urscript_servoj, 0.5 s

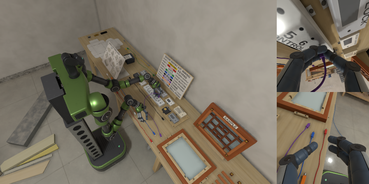R joints -16 -6 142 -35 -100 138, 403 -299 162, 1 -76 -64, -92 -26 30, 22, tips 0 -20 145, 12 19 147, -12 19 147. L joints -14 38 61 52 -54 160, 714 -98 75, -7 -63 -77, 84 -45 29, 0, tips 0 10 145, 12 0 143, -12 -12 146. Torso joints 560. Base. Camera 16 -801 1360, 33 52 -79, 85 -53 0
servoj([-0.2857, -0.0986, 2.4797, -0.6167, -1.7526, 2.4077]) # right
rq_move(211) # right
set_thumb([0.000, -0.020, 0.145]) # right
set_index([0.012, 0.019, 0.147]) # right
set_middle([-0.012, 0.019, 0.147]) # right
servoj([-0.2432, 0.6674, 1.0623, 0.9003, -0.9421, 2.7928]) # left
rq_move(255) # left
set_thumb([0.000, 0.010, 0.145]) # left
set_index([0.012, 0.000, 0.143]) # left
set_middle([-0.012, -0.012, 0.146]) # left
set_torso([0.560])
set_base([0.000, 0.000, 0.0000])

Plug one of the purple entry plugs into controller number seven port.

servoj([-0.2827, -0.0946, 2.4750, -0.6144, -1.7525, 2.4059]) # right
servoj([-0.2465, 0.6654, 1.0224, 0.9171, -0.9165, 2.7590]) # left
set_thumb([0.000, -0.012, 0.134]) # left
set_index([0.012, 0.010, 0.137]) # left
set_middle([-0.012, 0.012, 0.133]) # left
set_base([0.000, 0.000, -0.0002])
